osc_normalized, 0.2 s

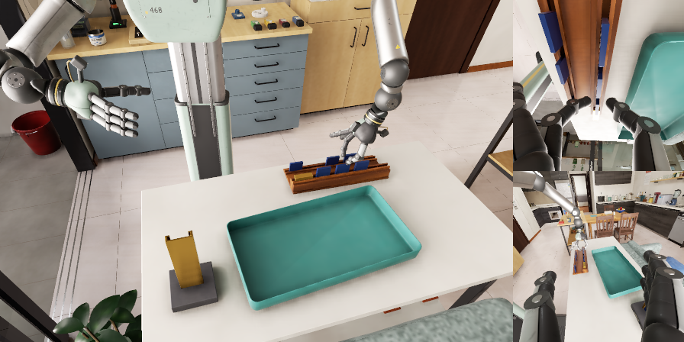R 486 -42 440, -5 96 -26, 100 6 2, 126, tips 0 -75 145, 23 74 147, 0 74 147, -23 74 147. L 300 544 121, 7 -37 -93, 98 20 0, 21, tips 0 20 145, 23 -103 129, 0 -19 146, -23 -102 129. Camera 1131 227 843, -73 1 -69, 1 100 0

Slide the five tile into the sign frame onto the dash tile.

[0.000, 0.000, 0.000, 0.000, 0.000, 0.000, -1.00, 0.000, 0.000, 0.000, 0.000, 0.000, 0.000, 0.000, 0.000, 0.000, 0.000, 0.000, 0.000, -0.011, 0.007, -0.027, 0.000, 0.000, 0.000, 0.66, 0.000, 0.000, 0.000, 0.000, 0.000, 0.000, 0.000, 0.000, 0.000, 0.000, 0.000, 0.000]
